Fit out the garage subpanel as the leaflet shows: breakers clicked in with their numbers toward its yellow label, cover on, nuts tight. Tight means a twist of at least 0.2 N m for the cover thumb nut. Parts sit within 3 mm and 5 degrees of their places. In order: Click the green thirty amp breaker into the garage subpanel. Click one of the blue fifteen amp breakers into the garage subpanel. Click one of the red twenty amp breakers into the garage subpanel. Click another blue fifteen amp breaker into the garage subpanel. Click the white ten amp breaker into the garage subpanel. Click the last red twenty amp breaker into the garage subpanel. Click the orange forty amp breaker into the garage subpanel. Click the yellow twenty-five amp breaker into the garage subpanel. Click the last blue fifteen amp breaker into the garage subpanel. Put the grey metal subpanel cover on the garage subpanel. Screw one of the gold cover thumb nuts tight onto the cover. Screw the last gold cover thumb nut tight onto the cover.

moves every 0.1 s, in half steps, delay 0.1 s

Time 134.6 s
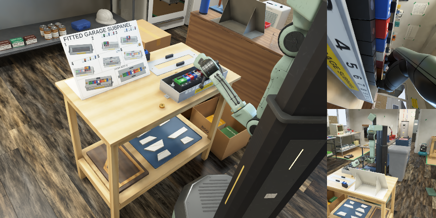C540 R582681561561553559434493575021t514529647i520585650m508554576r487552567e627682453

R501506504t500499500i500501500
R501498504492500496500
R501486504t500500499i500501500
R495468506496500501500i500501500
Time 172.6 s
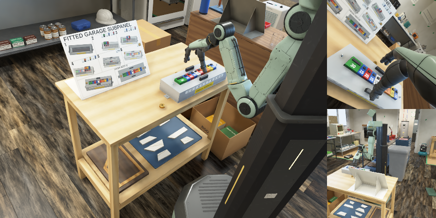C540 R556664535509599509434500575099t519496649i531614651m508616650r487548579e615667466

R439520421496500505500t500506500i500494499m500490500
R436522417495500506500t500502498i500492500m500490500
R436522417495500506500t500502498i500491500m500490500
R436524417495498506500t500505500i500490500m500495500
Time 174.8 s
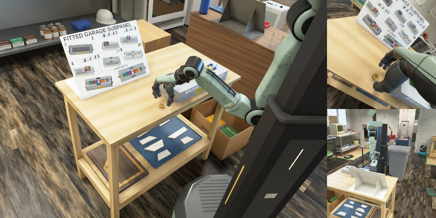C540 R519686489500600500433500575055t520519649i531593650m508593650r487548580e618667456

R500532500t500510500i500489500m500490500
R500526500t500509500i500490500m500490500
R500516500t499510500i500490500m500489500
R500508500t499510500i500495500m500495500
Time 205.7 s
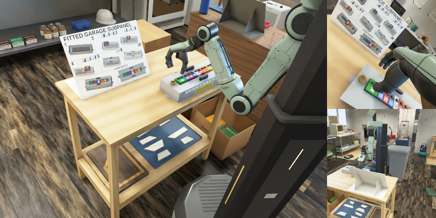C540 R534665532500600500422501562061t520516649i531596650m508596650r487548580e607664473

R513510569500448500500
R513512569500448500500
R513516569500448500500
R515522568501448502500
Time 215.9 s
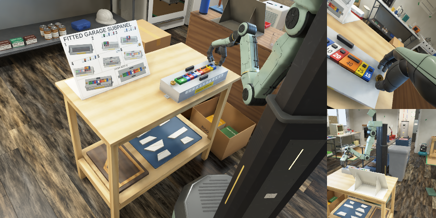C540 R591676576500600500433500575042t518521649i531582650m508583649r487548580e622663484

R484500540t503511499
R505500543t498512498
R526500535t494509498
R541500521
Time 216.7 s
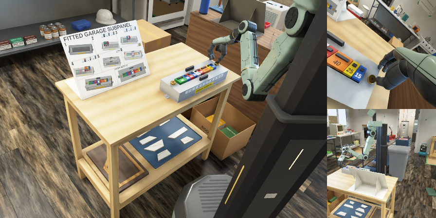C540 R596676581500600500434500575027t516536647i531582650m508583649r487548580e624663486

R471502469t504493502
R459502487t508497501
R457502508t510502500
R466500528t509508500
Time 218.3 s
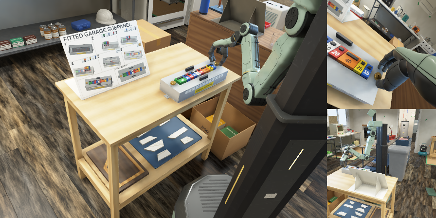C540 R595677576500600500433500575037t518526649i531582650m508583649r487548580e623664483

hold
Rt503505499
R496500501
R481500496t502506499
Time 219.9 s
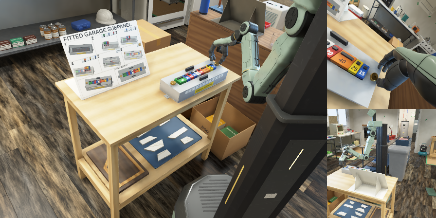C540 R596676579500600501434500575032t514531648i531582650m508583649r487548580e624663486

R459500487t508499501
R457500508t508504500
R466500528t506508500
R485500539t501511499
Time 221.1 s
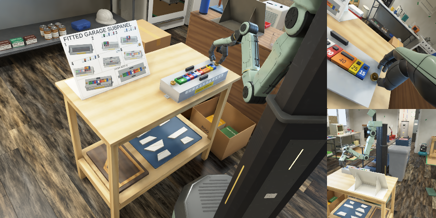C540 R596677579500600501434499575031t512532648i531582650m508583649r487548580e624663486

R459498487t509498501
R457498508t509503501
R465500526t508509500
R484502540t503512499
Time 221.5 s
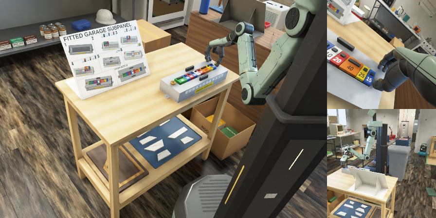C540 R589676577500600500433500575042t523521650i531582650m508583649r487548580e622663484

R504500545t498512498
R526500535t494508499
R542500522t489509499
R542502498t489501500
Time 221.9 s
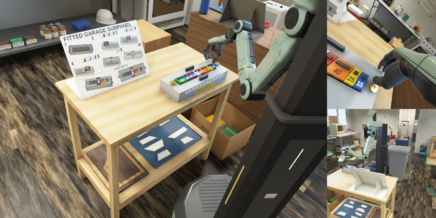C540 R590677584500600500434500575027t526536648i531582650m508583649r487548580e621661490

R531502474t493496500
R509500460t496495500
R489498459t499494501
R472498470t504495501
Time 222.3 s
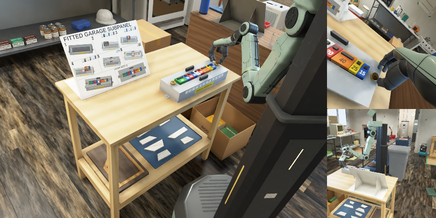C540 R596677579500600501434499575029t511534647i531582650m508583649r487548580e624663486

R459498487t509496501
R456500506t512501501
R462500526t513509500
R481500540t509515499
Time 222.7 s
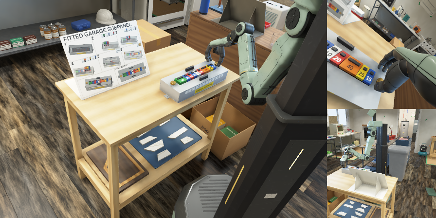C540 R589676577500600500433501575047t519516650i531582650m508583649r487548580e622663484

R502500545t502518498
R525502536t496513498
R542500522t493507499
R541500496t493501500
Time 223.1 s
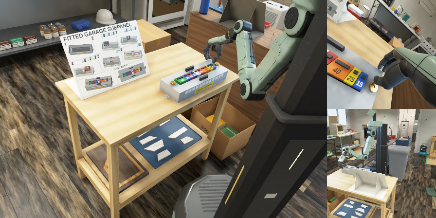C540 R592677585500600500434500575026t524537647i531582650m508583649r487548580e622661490

R528500474t495498501
R507500461t497494501
R493500458t500490502
R500502461t504485503
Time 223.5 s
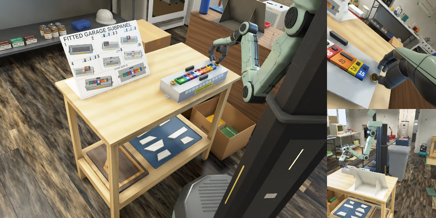C540 R596676580500600501434499575020t512543645i531582650m508583649r487548580e624663486

R510508469497494499500t509482505
R508512483497464499500t511486503
R503504498500434500500t504497500
R501500504500442500500t500503499
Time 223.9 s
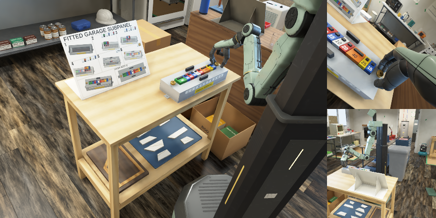C540 R597677574500600500420500561038t521525649i531582650m508583649r487548580e625664484

R501498504498474501500
Rt498503500
hold
R500498500500500500500t499500500
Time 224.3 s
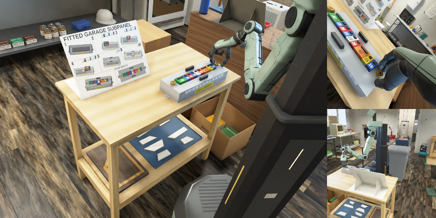C540 R597677574500600500410500544034t520529649i531582650m508583649r487548580e626661490

Rt500503500i500496500m500497500
R498500501t500505500i500495500m500496500
R497500499500508500500i500495500m500496500
R499500498500520500500t500505500i500495500m500496500
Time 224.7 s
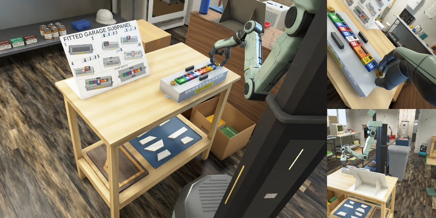C540 R597677574500600500411500547026t519533649i531578650m508579649r487548580e626662490

R501500497500526500500t500504500i500495500m500496500
R499500498500528500500t500504500i499500500m500496500
R500500500500528500500t500504500m500496500
R500500500502528499500t501507498i499494499m500497499
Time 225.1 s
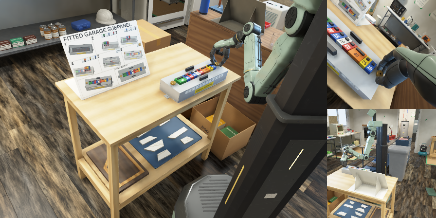C540 R597677574500600500423500564020t519537649i531577650m508576650r487548580e625663485

R500500500502528499500t503519493i499487496m499491496r500500497
R499500498500528500500t504526490i498484495m499488494r500500496
R499500498500528500500t504525491
R500500500500528500500t506525492m500490496r500500496
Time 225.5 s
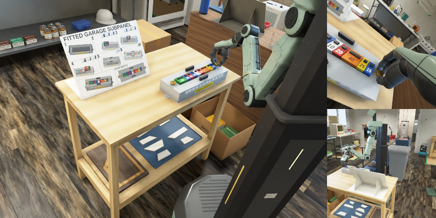C540 R597677574500600500437500577016t517539648i532574650m507574649r487548576e624664481

R500498500500528500500t508528490i497484495m500488495
R500498500502528499500t509532487i496482493m500487494r500500497
R500500500502528499500t510535485i496480492m499485493r500501497
R500500500500528500500r500501497
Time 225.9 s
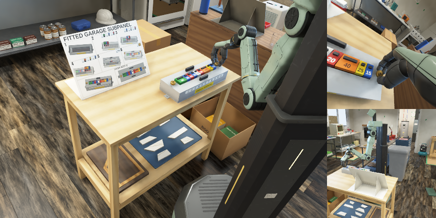C540 R597677574500600500455500589015t515539648i531574650m508574649r487548573e623665477

R500498500500528500500t512535486i496480493r500501497
R500498500500528500500r500501497
R500498500500522500500
Rt514535485m500485493r500502499
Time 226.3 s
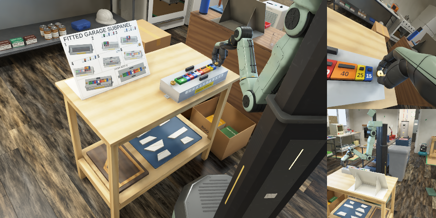C540 R596677574499600500474500596015t514539648i531574650m507574649r487550569e622666474

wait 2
Rt510525491i497486495m500489495
Rt503508498i499496499m500497499
Rt499500500i500501500m499500500r500499500
Rt500499500m499500500
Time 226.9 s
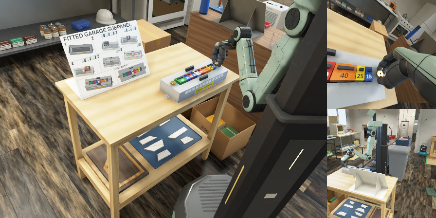C540 R596677574500600500476500597018t513538648i531575650m508575649r487552568e622666474

R500500500i500501500m500501500
Rt501500500
Rt501498500i500503500m500503500
Rt503494500i499506499m500505500r500499504
Rt505494500i499505499m500505500r500499506
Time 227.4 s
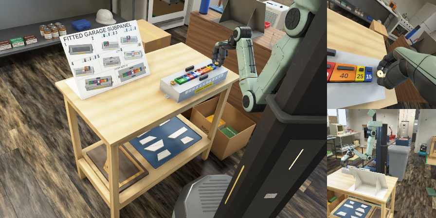C540 R596677574500600500476500597025t514534648i531579650m508578649r487550569e622666474

Rt504497501i500502500r500498508
Rm501500500r500499506
Rt501501500i500499500r500499505
Rt501501500
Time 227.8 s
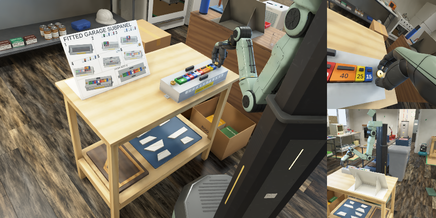C540 R596677574500600500476500597030t518531649i531581650m508581649r487549577e622666474

hold
Rr500500501
R500500500500494500500
R501500502499466498500
R504500502499438498500
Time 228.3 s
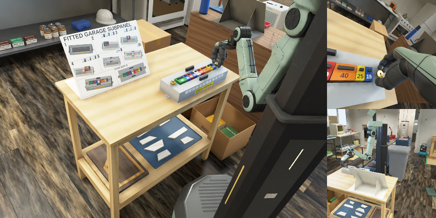C540 R596677574500600500474500597029t519532649i531580650m509580649r487548580e622666474

R504500502500426500500
R503500501501424502500
R501498502500424500500
R501498502498432501500
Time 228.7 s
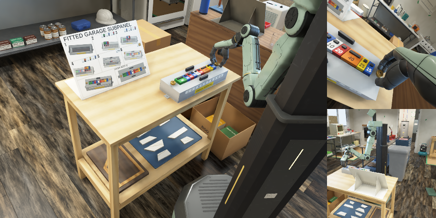C540 R597677574500600501429500571029t519532649i531580650m509580649r487548580e624664482

R501498502498460501500
R501500502498486501500
hold
hold
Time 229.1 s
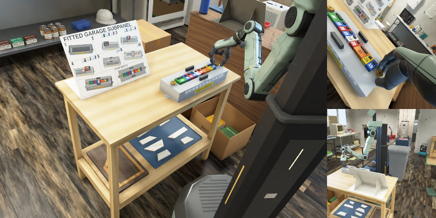C540 R597677574500600500410500544029t519532649i531580650m509580649r487548580e626661490

Rt500502500i500499500m500499500
R497500499t500505500i500496500m500496500
R499500498500502500500t500505500i500496500
R499500498500506500500t500505500i500495500m500496500
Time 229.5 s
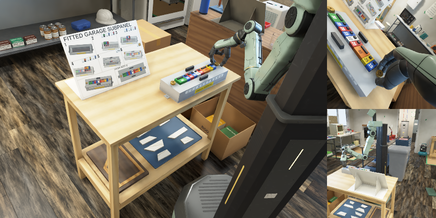C540 R597677574500600500410500544026t519534649i531579650m509579649r487548580e626661490

R499500498500514500500t500505500i500501500m500496500
R500500500500520500500t501506498i499497499m499498499
R500500500500524500500t503520493i498490497m499492496r500500497
R499500498502528499500t505531488i498483495m499486494r500500496
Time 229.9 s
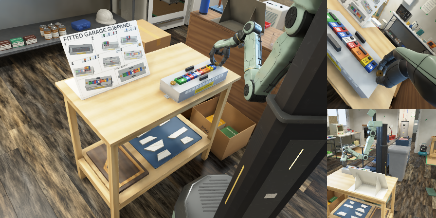C540 R597677574500600500415500553020t518537649i531578650m508576650r487548580e625662488

R499498498502528499500t504525491i498487496m500490496
R497498499500528500500t506527490i498486496m500489496r500500496
R498498501500528500500t507529489i497486495m499488495
R500498500500528500500t508533486i497485494m499486494r500500497
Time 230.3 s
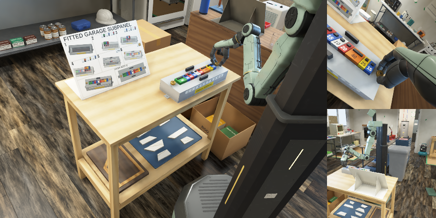C540 R597677574500600500430500572016t516539648i531575650m508575649r487548574e624664482

R500498500502528499500t509534485i497484494m499485493r500501497
R500498500502528499500r500501497
R500498500500528500500t512533486m499484493r500501497
R501498502500530500500
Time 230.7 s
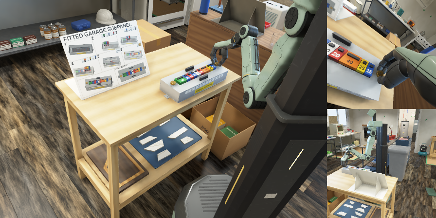C540 R596677574500600500444500583015t513540647i531574649m508575649r487549571e623665478

R501498502500530500500t514533486r500501498
R498498501500528500500
R498498501502528499500
R500498500502528499500t515533486r499501499
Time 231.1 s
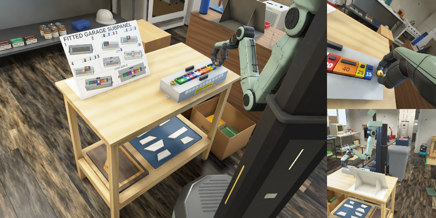C540 R596677574500600500466500594014t513540647i532574649m508574649r487550568e622666475

R500498500500518500500
Rt516533486i496484494
hold
Rt517533485
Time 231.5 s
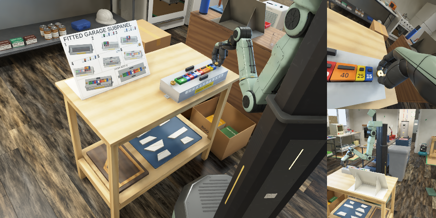C540 R596677574500600500476500597014t513541647i532574649m508574649r486551567e622666474

hold
Rt518534485
Rt514526491i497487496m500489495
Rt505509498i499496499m500496499
Rt499500500i500500499m500501500
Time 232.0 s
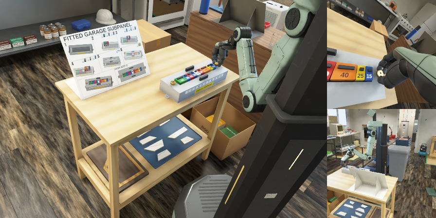C540 R596677574500600500475500597014t514540647i532574649m508574649r486551567e622666474

Rt499500500i500501500
Rt500500499
Rt501500499i499501500m500501499
Rt501498500i499503500m500503500
Rt501496500i500504500m500505500
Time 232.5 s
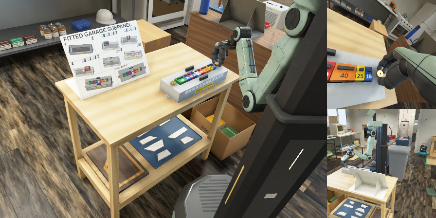C540 R596677574500600500476500597019t512538647i532576650m508576649r486551567e622666474

Rm500503500
Rt502496500i500501500m500501500r500499503
Rt504498501i499500500m500499501r501497507
Rt505498501m500500501r501497508
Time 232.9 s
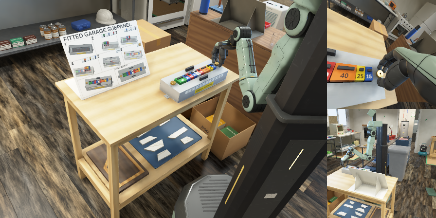C540 R596677574500600500476500597027t513534647i532580650m508580649r486551568e622666474

Rr500499507
Rr500500505
Rt501500500
R500500500500496500500r500500502
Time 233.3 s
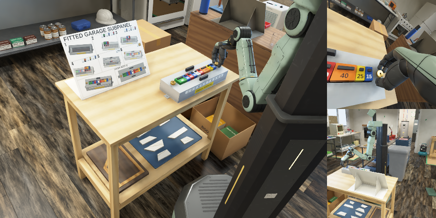C540 R596677574500600500476500597029t518532648i531580650m508580650r486548578e622666474

R501500502500468500500
R502500503500440500500
R502500503500428500500
R504500502500422500500
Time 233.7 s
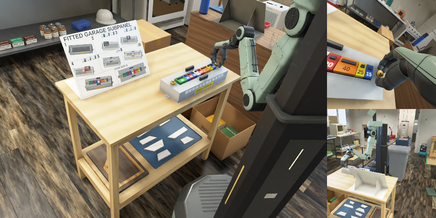C540 R596677574500600500454500589029t519532648i531580650m508580650r486548579e623665477

R503498501500430500500
R501498502500460500500
R500498500498488501500
hold
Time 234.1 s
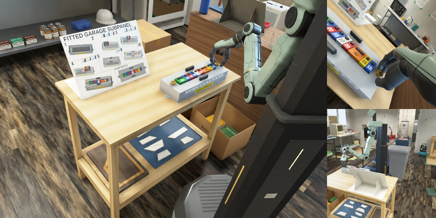C540 R597677574500600501419500558029t519532648i531580650m508580650r486548579e625663486

R500500500
R500500500500500500500t501501500i500499500m500498500
Rt501504500i500496500m500495500
R499500498
